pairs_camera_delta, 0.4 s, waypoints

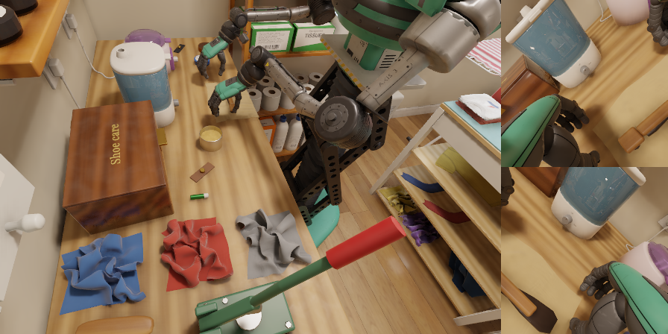R -149 -373 1007, -8 62 78, -91 27 -31, 43, tips 15 18 124, 21 76 125, 4 76 125, -12 77 122, -28 78 109. L -85 -200 869, -10 62 78, 99 1 12, 44, tips 15 -17 124, 21 -76 125, 4 -76 125, -13 -77 122, -28 -79 109. Base. Camera 614, 10 -62 -78

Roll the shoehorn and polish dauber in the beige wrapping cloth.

R: position x=+0 y=+7 z=+8 grip=-1 thumb thumb_x=+0 thumb_y=+0 thumb_z=+0 index index_x=+0 index_y=+0 index_z=+0 middle middle_x=+0 middle_y=+0 middle_z=+0 ring ring_x=+0 ring_y=+0 ring_z=+0 little little_x=+0 little_y=+0 little_z=+0 | L: position x=-2 y=+0 z=+20 rotation rx=+0.3 ry=-2.2 rz=-2.0 grip=+1 thumb thumb_x=+0 thumb_y=-1 thumb_z=+0 index index_x=+0 index_y=+0 index_z=+0 middle middle_x=+0 middle_y=+0 middle_z=+0 ring ring_x=+0 ring_y=+0 ring_z=+0 little little_x=+0 little_y=+1 little_z=+0 | base forward=+0 left=+0 turn_left=+0.0
